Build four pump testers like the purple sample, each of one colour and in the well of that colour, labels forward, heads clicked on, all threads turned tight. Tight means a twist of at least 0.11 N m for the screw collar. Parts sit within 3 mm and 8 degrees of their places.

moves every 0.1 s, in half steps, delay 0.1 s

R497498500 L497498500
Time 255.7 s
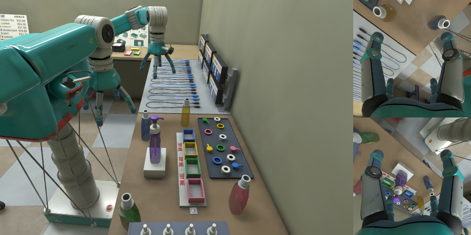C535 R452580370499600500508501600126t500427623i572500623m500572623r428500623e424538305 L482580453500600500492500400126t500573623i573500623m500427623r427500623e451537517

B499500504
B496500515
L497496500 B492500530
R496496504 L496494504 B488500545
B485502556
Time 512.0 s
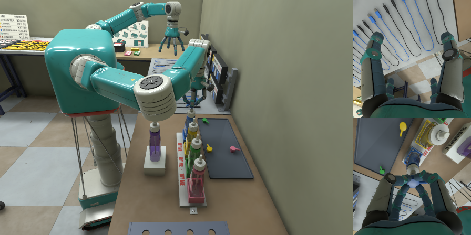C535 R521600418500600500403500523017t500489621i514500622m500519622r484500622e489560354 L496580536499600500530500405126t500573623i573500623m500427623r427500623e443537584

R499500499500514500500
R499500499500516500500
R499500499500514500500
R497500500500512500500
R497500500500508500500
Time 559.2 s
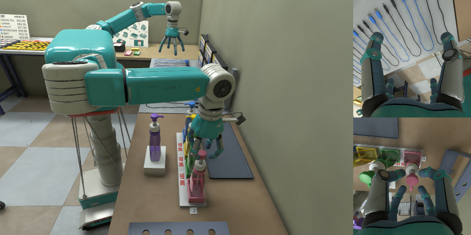C535 R523596348499600501438500421040t500474623i526500623m500527623r473500623e452544334 L496580536499600500530500405126t500573623i573500623m500427623r427500623e443537584

R487470548500476500500
R479478578500464500500
R474478605500456500500
R469478618500454500500
R469478620500452500500
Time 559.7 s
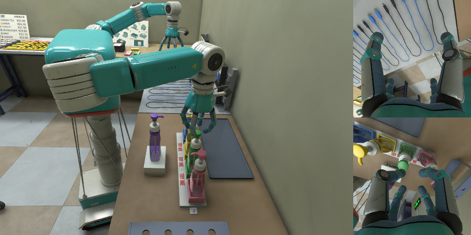C535 R517590371500600500468500405040t500474623i526500623m500527623r473500623e455542335 L496580536499600500530500405126t500573623i573500623m500427623r427500623e443537584

R471478619500452500500
R471478619501452501500e545468532
R469478618501452501500
R468474619501452499500
R468478619501452501500
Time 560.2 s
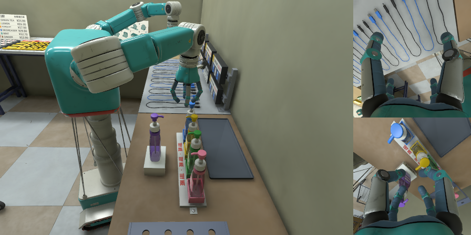C535 R509584404500600499513499401040t500474623i526500623m500527623r473500623e468534345 L496580536499600500530501405126t500573623i573500623m500427623r427500623e443537584

R469478620501452501500
R471478619500452500500
R468476619501452499500e553458585
R469476615503454500500e546460588
R471478608501456501500e540468591
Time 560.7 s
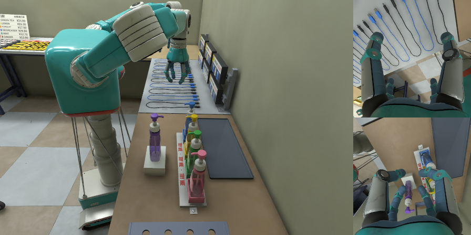C535 R501578436499600499556500417040t500474623i526500623m500527623r473500623e483523366 L496580536499600500530501405126t500573623i573500623m500427623r427500623e443537584

R476484584500466500500
R483490553500478500500
R492494524
hold
R497496500503500500500
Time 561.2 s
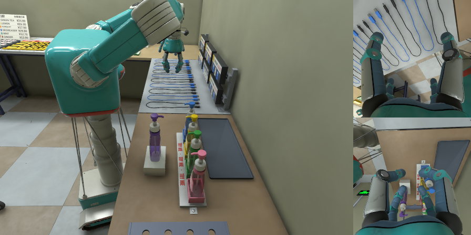C535 R498577449499600499570500429040t500474623i526500623m500527623r473500623e488519378 L496580536499600500530500405126t500573623i573500623m500427623r427500623e443537584

hold
R499498499
hold
hold
hold
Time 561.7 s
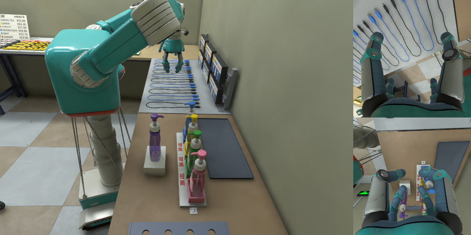C535 R498577449499600500570500429040t500474623i526500623m500527623r473500623e488520378 L496580536499600500530500405126t500573623i573500623m500427623r427500623e443537584

hold
hold
hold
hold
hold
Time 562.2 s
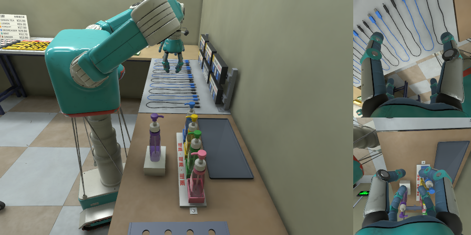C535 R498577449499600500570500429040t500474623i526500623m500527623r473500623e488520378 L496580536499600500530500405126t500573623i573500623m500427623r427500623e443537584

done
